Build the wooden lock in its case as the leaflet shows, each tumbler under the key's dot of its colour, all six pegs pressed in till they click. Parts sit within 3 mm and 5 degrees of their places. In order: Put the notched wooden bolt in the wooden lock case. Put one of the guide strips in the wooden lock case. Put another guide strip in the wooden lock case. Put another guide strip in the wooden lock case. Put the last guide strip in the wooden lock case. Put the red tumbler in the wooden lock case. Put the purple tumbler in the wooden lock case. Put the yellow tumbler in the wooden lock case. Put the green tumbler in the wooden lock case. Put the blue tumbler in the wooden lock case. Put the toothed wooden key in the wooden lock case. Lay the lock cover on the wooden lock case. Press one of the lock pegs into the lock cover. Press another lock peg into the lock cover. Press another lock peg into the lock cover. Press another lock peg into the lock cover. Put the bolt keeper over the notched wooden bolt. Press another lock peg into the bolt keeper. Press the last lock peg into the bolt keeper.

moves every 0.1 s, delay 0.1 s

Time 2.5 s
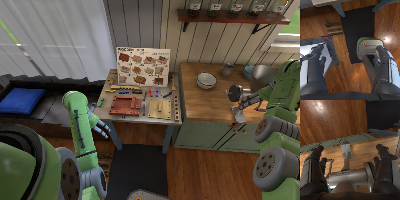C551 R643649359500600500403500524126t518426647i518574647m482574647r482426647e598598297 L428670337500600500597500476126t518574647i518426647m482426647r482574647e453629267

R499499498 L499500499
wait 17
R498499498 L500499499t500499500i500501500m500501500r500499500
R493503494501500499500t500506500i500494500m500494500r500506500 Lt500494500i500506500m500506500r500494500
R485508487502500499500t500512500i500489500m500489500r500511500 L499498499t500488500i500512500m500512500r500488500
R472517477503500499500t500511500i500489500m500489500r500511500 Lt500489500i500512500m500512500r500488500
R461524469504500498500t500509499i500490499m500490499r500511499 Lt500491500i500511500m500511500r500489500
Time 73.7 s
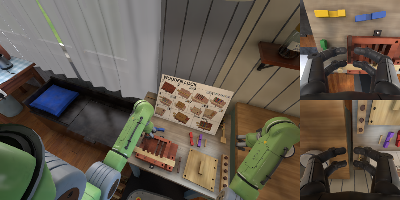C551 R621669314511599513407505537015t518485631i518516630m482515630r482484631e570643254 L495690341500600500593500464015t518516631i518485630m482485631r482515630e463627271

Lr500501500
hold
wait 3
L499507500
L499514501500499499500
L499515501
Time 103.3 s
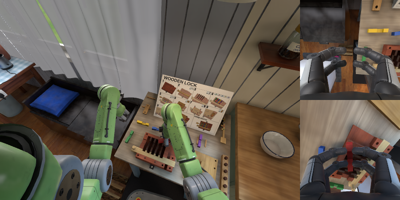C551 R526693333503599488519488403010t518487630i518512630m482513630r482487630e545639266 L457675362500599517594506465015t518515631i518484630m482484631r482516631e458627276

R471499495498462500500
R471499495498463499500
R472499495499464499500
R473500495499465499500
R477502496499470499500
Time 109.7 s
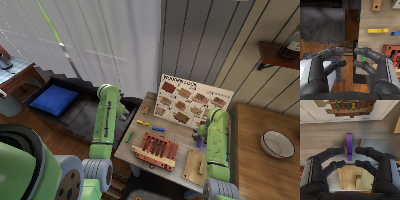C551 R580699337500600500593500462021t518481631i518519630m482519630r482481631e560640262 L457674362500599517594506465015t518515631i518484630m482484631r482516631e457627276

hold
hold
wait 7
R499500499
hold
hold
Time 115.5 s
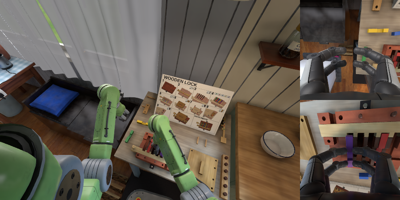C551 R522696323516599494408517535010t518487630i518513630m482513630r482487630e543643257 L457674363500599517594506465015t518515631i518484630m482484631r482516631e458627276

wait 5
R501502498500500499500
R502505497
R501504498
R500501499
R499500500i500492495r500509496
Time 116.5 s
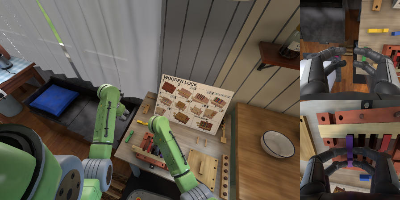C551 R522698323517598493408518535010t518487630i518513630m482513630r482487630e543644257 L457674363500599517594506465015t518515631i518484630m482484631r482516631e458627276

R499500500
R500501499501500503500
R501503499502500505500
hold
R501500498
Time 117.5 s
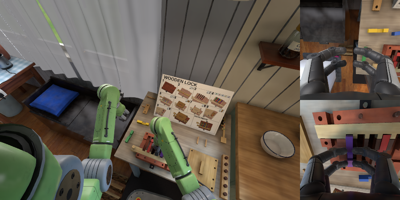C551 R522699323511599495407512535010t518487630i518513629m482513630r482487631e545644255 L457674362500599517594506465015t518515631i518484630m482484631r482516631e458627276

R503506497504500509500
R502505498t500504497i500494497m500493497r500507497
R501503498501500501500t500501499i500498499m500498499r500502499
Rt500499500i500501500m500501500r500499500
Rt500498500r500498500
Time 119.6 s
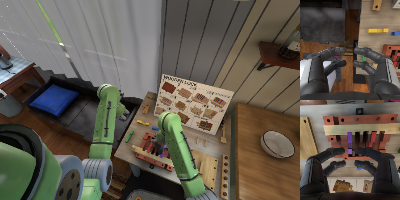C551 R522685323501600500407501536020t518482631i518518630m482518630r482482631e547644253 L457674363500599517594506465015t518515631i518484630m482484631r482516631e458627276

hold
B501500501
B508499511
B520497527
B530496540
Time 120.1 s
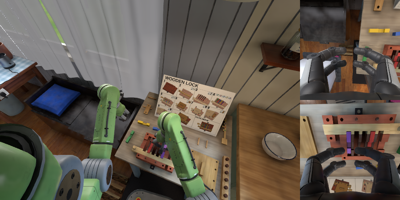C551 R523685324501600500407501536020t518482631i518518630m482518630r482482631e547644253 L458674364500598517594506465015t518515631i518484630m482484631r482516631e458627277

B533496543
B528497536
B515498520
hold
hold
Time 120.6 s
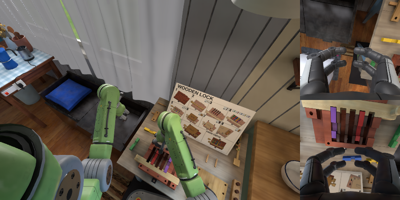C552 R522686320500600499407501536020t518482631i518518630m482518630r482482631e545644248 L457675360499599516594506465015t518515631i518484630m482484631r482516631e456626271

R499496492501500500500
hold
hold
hold
hold
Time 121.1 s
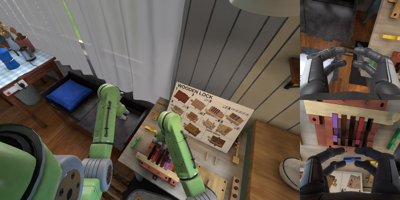C551 R523685323501600500407501536020t518482631i518518630m482518630r482482631e547644254 L458674363500599517594506465015t518515631i518484630m482484631r482516631e458627277

hold
hold
R498499500500495500500t500499500i500501500m500501500r500499500
R495502508500488500500
R491506518500477500500 L501500501
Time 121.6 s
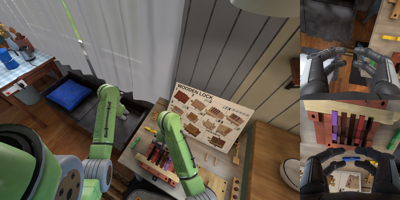C551 R522685324501600499405501531021t518481631i518518630m482519630r482482631e547644254 L457674363500599517594506465015t518515631i518484630m482484631r482516631e458627277

R488508525500468500500
R486508527501463500500
R484508527501461501500
R483507527501460501500
R484507527501460501500
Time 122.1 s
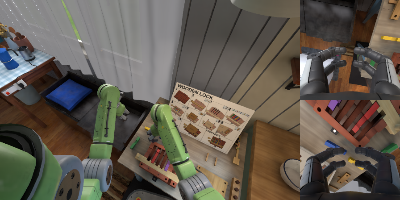C551 R514690337501600499405500468022t518481631i518519630m482519630r482481631e542640265 L458674362500599517594506465015t518515631i518484630m482484631r482516631e458627276

R485507528501460501500
R486508527501462501500
R487509524501467501500
R490510518501474500500
R494511510502484500500
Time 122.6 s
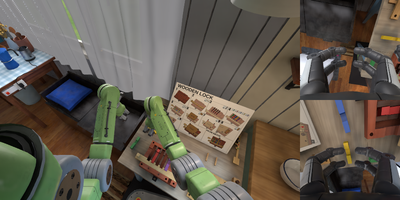C551 R506695352500600499446499416022t518481631i518519630m482519630r482481631e535631280 L458674362500599517594506465015t518515631i518484630m482484631r482516631e458627276

R498511503502493501500
R500507499
hold
hold
hold
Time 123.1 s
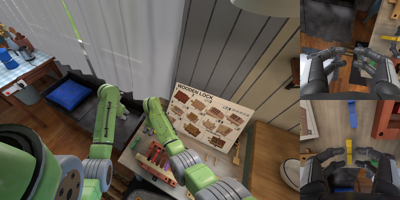C551 R505699354500600500455500411022t518481631i518519630m482519630r482481631e534630283 L458674362500599517594506465015t518515631i518484630m482484631r482516631e458627276

hold
hold
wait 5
R502499499
hold
hold
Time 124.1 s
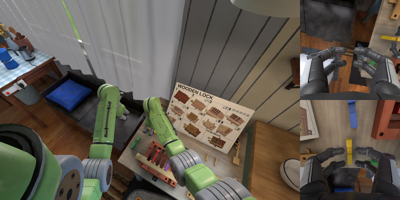C551 R505699354500600501455500411022t518481631i518519630m482519630r482481631e534630282 L458674362500599517594506465015t518515631i518484630m482484631r482516631e458627276

hold
R502507499
R503514500499499500500
R502515500
R501512500t500503500i500497500m500498500r500503500
R501507499t500506500i500495500m500495500r500505500
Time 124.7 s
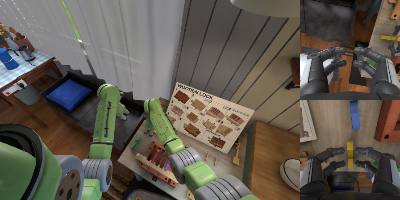C551 R506704355500600499456499410022t518481631i518519630m482519630r482481631e534629284 L458674362500599517594506465015t518515631i518484630m482484631r482516631e458627276

R501501499501500500500r500505500
Rt500504500i500495500m500495500r500505500
Rt500503500i500495500m500495500r500505500
Rt500498500i500499500m500495500r500505500
Rt500500499i500498499m500498499r500502499
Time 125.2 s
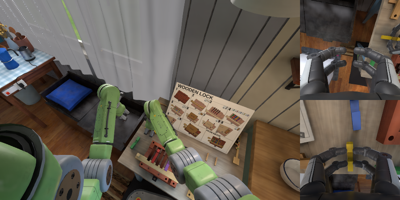C551 R506706355500600500456500410011t518487631i518514631m482514631r482487631e534629284 L458674362500599517594506465015t518515631i518484630m482484631r482516631e458627276

Rt500502498i500495497m500495497r500505497
R501499499r500505496
R501491499
R501481498500499500500i500495498m500495497r500506497
R503469492499493500500t500503498i500494497m500494497r500506497
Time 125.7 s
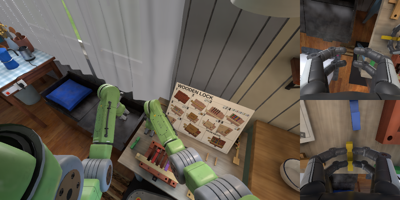C551 R506705355500600500456500410010t518487630i518512630m482513630r482487631e534629283 L458674362500599517594506465015t518515631i518484630m482484631r482516631e458627276

R507464482498485500500r500507497
R511475472497474501500t500504498i500493496m500493496r500508496
R514491463496465501500t500504497i500492495m500492495r500509495
R516499458495461500500t500505497i500491495m500491495r500510495
R517501458494460499500r500510494
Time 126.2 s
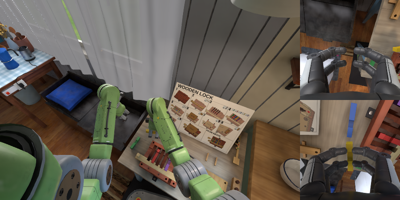C551 R510692344499600497491497400009t518487630i518512630m482513630r482487631e538635274 L458674362500599517594506465015t518515631i518484630m482484631r482516631e458627276

R516501459494460498500
R515500459495460498500
R515500458495460497500
R515501459495461496500
R513503464496466496500
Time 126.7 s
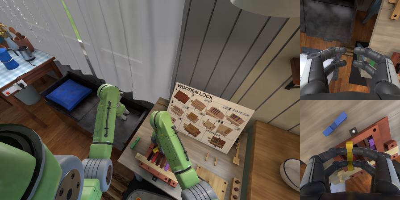C551 R519692322507599491560488421009t518487630i518512630m482513630r482487631e544640257 L458674362500599517594506465015t518515631i518484630m482484631r482516631e458627276

R511506471497473497500
R507509483498484498500
R503511493499493499500
R500508498
hold
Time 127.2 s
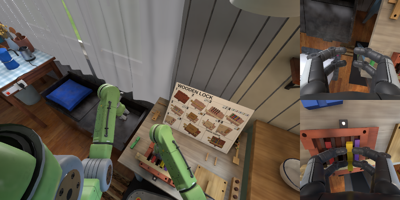C551 R523696310516598492586482453009t518487630i518512630m482513630r482487631e548641246 L457674363500599517594506465015t518515631i518484630m482484631r482516631e458627276

hold
R501499498
hold
hold
hold
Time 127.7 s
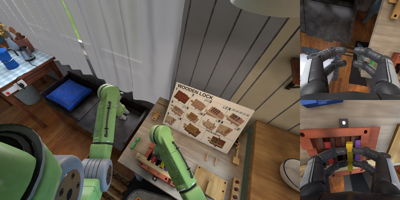C551 R523696309516598492586482453009t518487630i518512630m482513630r482487631e548641246 L458674363500599517594506465015t518515631i518484630m482484631r482516631e458627276

hold
hold
R500502500501501502500
R500504501502502503500
R500503501
R500502500
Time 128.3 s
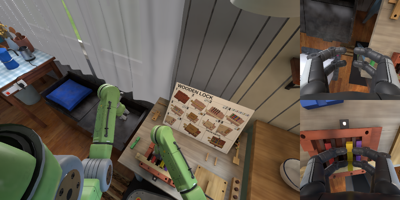C551 R523697310513599493586485451009t518487630i518512630m482513630r482487631e548642245 L458674363500599517594506465015t518515631i518484630m482484631r482516631e458627276

R499501500
hold
R500502498501500503500
R501503498503500505500
R501502498
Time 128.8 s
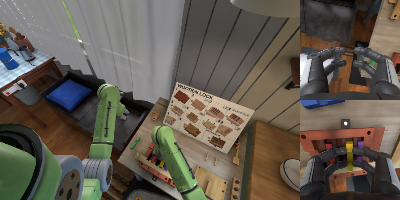C551 R523699310510599494586488451009t518487630i518512630m482513630r482487631e549642245 L458674363500599517594506465015t518515631i518484630m482484631r482516631e458627276

hold
hold
hold
hold
hold
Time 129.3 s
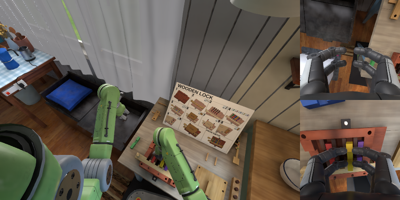C551 R523699310509599495586490450009t518487630i518512630m482513630r482487631e549643243 L458674363500599517594506465015t518515631i518484630m482484631r482516631e458627276

hold
R502502498503500506500 L494497498
R503505497505500510500 L485495497500500501500
R503506496504500508500 L473492495
R501505498503500504500t500504497i500493496m500493496r500508496 L464490493500500502500
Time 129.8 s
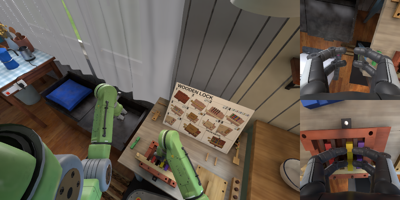C551 R523700310500600499587500450009t518487630i518512630m482513630r482487631e551644239 L453673362499599517593507465015t518515631i518484630m482484631r482516631e457626276

R500504498t500501499i500497499m500498499r500503499 L462490493
R500501499t500499500i500501500m500501500r500499500 L467492494500500502500
Rt500498500 L478494496
Rt500498500i500503500m500503500r500497500 L487496497
Rt500496500i500505500m500505500r500495500
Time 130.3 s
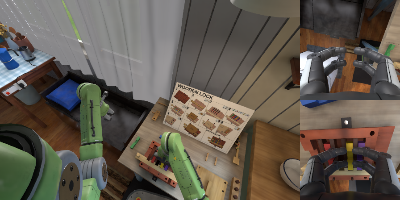C551 R523702310498600501587502450012t518485630i518513630m482514630r482486631e553644237 L436669360497599517593509465015t518515631i518484630m482484631r482516631e454625276

Ri500505500 L499499498
hold
hold
hold
R500498499
R500490500500500499500
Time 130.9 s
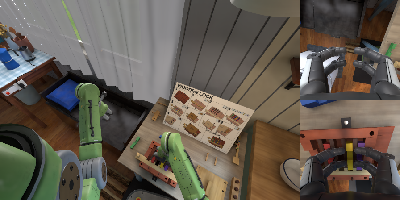C551 R523702310498600501587502450020t518482630i518518630m482518630r482482631e552644237 L435669359497599517593509465015t518515631i518484630m482484631r482516631e454625276

R497483502499500499500t500499501i500501501m500501501r500499500
R479485512499501499500
R460491523499502499500i500501500m500501500
R449495530499502499500
R445497533500502500500
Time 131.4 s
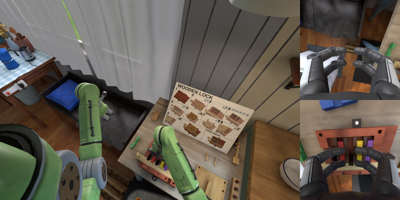C551 R514696315500600500586500449022t518481631i518519631m482519631r482481631e547643247 L435669360496598517593509465015t518515631i518484630m482484631r482516631e453625276

R444498533501503501500
R446499530501503501500
R454501526501503501500
R464503520
R479507511
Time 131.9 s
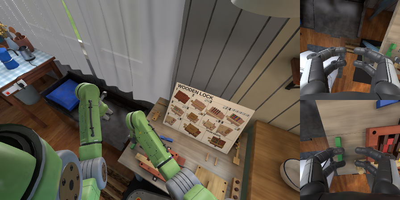C551 R486696332501600499583499445022t518481631i518519630m482519630r482481631e530634269 L436669359497599517593509465015t518515631i518484630m482484631r482516631e454625275

R492510505
R499508500
R501502499
hold
hold
